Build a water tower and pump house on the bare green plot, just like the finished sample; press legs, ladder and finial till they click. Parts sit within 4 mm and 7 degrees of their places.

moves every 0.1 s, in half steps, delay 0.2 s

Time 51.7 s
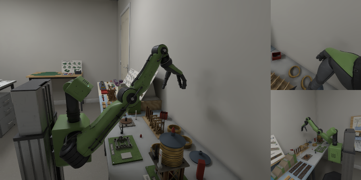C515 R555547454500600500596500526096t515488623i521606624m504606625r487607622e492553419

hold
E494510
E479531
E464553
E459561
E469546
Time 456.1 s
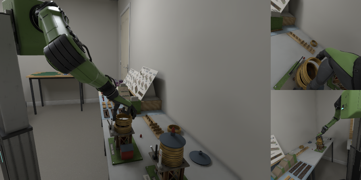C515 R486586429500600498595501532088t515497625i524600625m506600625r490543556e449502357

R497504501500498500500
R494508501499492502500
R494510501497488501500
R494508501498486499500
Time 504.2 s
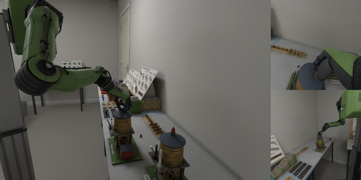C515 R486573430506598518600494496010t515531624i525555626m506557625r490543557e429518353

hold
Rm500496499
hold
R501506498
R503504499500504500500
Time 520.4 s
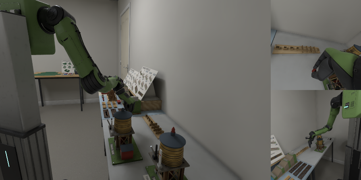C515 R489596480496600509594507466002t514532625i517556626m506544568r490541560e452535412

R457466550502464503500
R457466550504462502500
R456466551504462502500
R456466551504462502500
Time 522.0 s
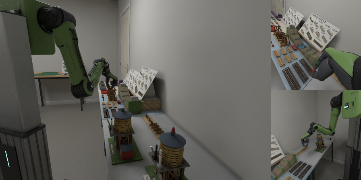C515 R452566522491599511573499569002t514532625i517556626m506544568r490541560e432548431

hold
R498500501
hold
hold
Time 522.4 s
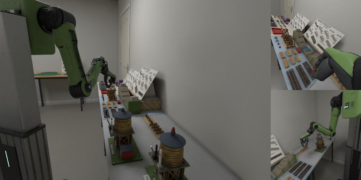C515 R451566523491599512570498571002t514532625i517556626m506544568r490541560e430548432

hold
B500500498
B500500490
B500500478
R500500497 B500500466
B500500456
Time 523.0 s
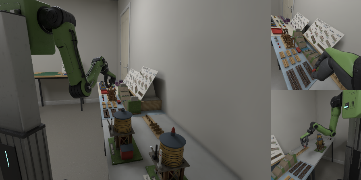C515 R453566521491599512572498569002t514532625i517556626m506544568r490541560e430548431

B500500446
B500500438
B500500431
R501498499 B500500426
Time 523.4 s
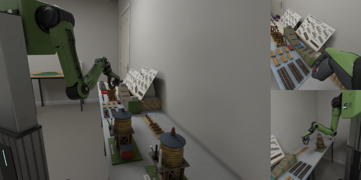C515 R465566506493599513582498557002t514532625i517556626m506544568r490541560e428548420

B500500422
B500500420
B500500419
B500500421
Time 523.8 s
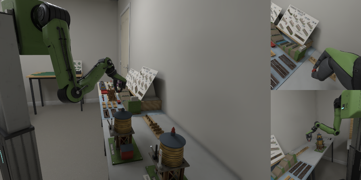C515 R477565485496599514592498540002t514532625i517556626m506544568r490541560e423548406

B500500424
B500500428
B500500434
B500500442
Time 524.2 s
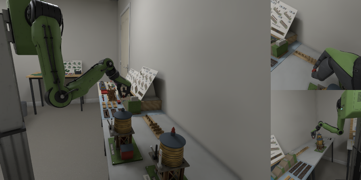C515 R485565457499599515598498518002t514532625i517556626m506544568r490541560e415548394

B500500451
R500500502 B500500461
B500500472
B500500484
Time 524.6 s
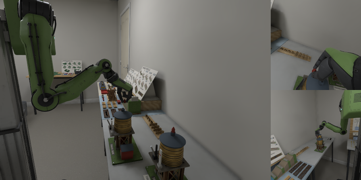C515 R487565437502599515600498501002t514532625i517556626m506544568r490541560e408548386

R502500502
hold
R500500502
hold
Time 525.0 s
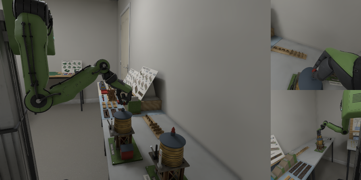C515 R487565432502599515600498497002t514532625i517556626m506544568r490541560e407548385

hold
R493498487498504500500
R488496477498506500500
R492496481
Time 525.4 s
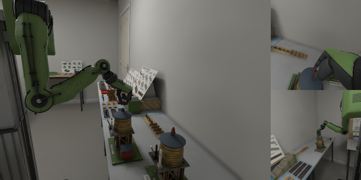C515 R487565432502599515600498497002t514532625i517556626m506544568r490541560e407548385

hold
hold
R500500502
R500500500500500502500
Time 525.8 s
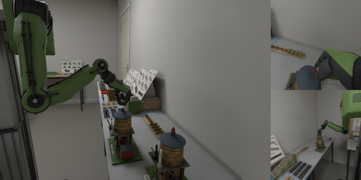C515 R486565429503599514600498495002t514532625i517556626m506544568r490541560e406547382

R498506500
R498512500500500502500
R498514502500500502500
R500512502
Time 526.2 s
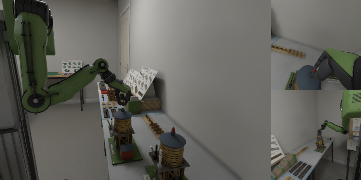C515 R486566429502599514600499495002t514532625i517556626m506544568r490541560e406548382

R502508500
R502504500
R500502500
R500502500
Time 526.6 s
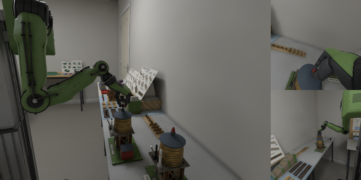C515 R486568429501599514600500495002t514532625i517556626m506544568r490541560e405548382

R502504500
hold
hold
R500502500
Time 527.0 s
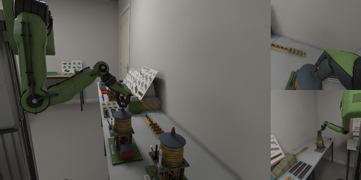C515 R486569429501599514600500495002t514532625i517556626m506544568r490541560e405548382

R500504500
R498506500
R498504500500500500500
hold
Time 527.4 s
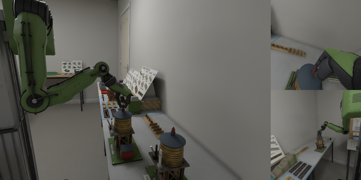C515 R486569429501599514600500495002t514532625i517556626m506544568r490541560e405548382

hold
Rt500503499i500498499
Rt500499500i500499500
Rt500498500i500501500
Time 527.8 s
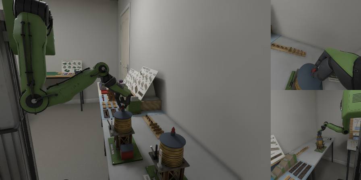C515 R486569429501599514600500495002t514532625i516556626m506544568r490541560e405548382

Rt500497500i500503500
Rt500497500i500504500
Rt500495500i499509500m500500502r500500501
Rt501498500r500499503
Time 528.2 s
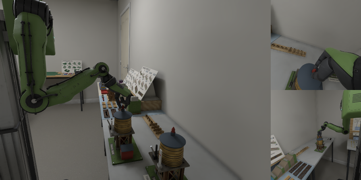C515 R486569429501599514600500495006t514529625i516558626m506544568r490541560e405548382

Rt501500500m500500502r500499504
Rm500500502r500499504
Rm500500502
R500494500m500500502
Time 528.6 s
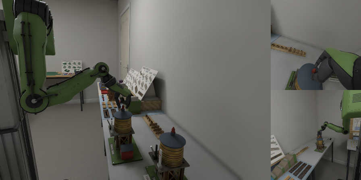C515 R486569429501599514600500495013t514527625i516566626m506544570r490540564e405548382

R500484500m500500502
R500474502m500500502
R500472502498500500500m500500502
R500472500498500498500
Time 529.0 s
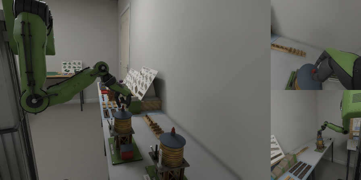C515 R486567429501599513600500495013t515527625i516566626m506543573r490540566e406548382

R500472500
R500478500500502498500
R500488500
hold
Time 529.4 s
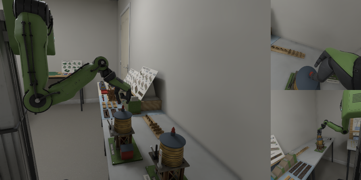C515 R486561429502599513600498494013t515527625i516566626m506543574r490540566e409547383

hold
hold
Rt505502500i499502500m500500501
Rt528514497i500518500m499500514r500499507
Rt546533485i501550491m497529546r499508533
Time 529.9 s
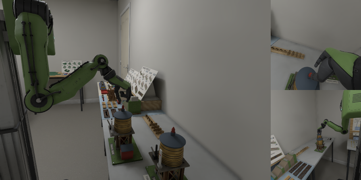C515 R486561429503599513600498494012t516528625i515567626m506543574r490540566e409547383

Rt544549469i509566476m496582543r495549553
Rt519556458i507551474m498600512r494593530
Rt494545465i508523484m501572484r494589497
Rt487525480i505508492
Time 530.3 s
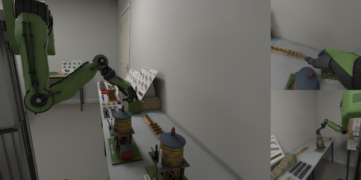C515 R486561429503599513600498494034t571578594i522634606m502620624r486590622e409547383

Rt491508495i502499501m501506495r499514490
Rt498493505i495479517m500480512r500494504
Rt495479512i491445528m500433515r502456518
Rt485466511i493422520m501405482r505415498
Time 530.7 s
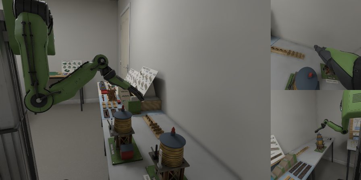C515 R486561429503599513600498494022t558601578i524634606m504642613r483637605e409547383

Rt472458502i497437506m502426456r506417461
Rt471463494i501464497m502468458r505453452
Ri501489498r502488470
Rt491492496i500496499m500498493
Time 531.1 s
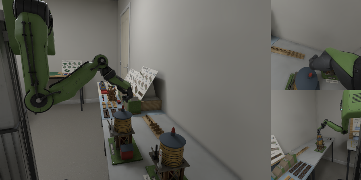C515 R486561429503599513600498494000t527551584i517553626m506544580r490541575e409547383

Rt496496498i500497499m500500495r500500494
R498500500500496496500i500496499r500500495
R498498500499492492500
R494498497499488488500r500500499
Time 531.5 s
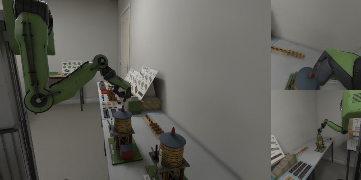C515 R486561429504599513600497495000t521545581i517550625m506543574r490540567e408547382

R492500497500484482500
R492502497500480478500
R494502497501478476500
R496504498501478476500
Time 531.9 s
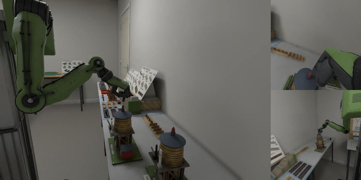C515 R485560429514598514599485506000t521544580i517548625m506544574r490540566e402546375

R496506500500480480500
R496506502500482484500
R498504502499486488500
R498502502501492492500
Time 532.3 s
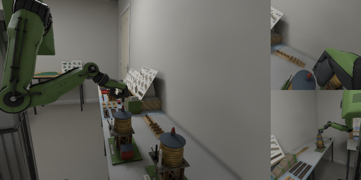C515 R485561429528595517593469522000t521544580i517548625m506544574r490540566e396542367

hold
hold
hold
R502512500
